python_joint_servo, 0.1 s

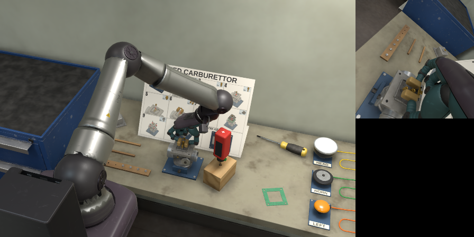R joints -4 72 -50 81 -101 -91 24, 522 -112 116, 0 3 -100, 1 100 3, 21, tips 17 22 107, 18 70 108, 6 45 63, -10 43 56, -22 42 51. Torso joints 807. Base. Camera -445 -399 1097, 72 23 -65, 30 -95 0
arm.servo_j([-0.075, 1.249, -0.878, 1.414, -1.761, -1.593, 0.423])
arm.gripper.move(0.021)
arm.move_thumb(0.017, 0.022, 0.107)
arm.move_index(0.018, 0.070, 0.108)
arm.move_middle(0.006, 0.045, 0.063)
arm.move_ring(-0.010, 0.043, 0.056)
arm.move_little(-0.022, 0.042, 0.051)
torso.move(0.807)
base.move(0.000, 0.000, 0.000)

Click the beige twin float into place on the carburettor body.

arm.servo_j([-0.072, 1.263, -0.870, 1.410, -1.752, -1.583, 0.417])
arm.gripper.move(0.006)
arm.move_thumb(0.018, 0.040, 0.100)
arm.move_index(0.020, 0.052, 0.100)
arm.move_middle(0.006, 0.045, 0.062)
arm.move_little(-0.022, 0.042, 0.052)
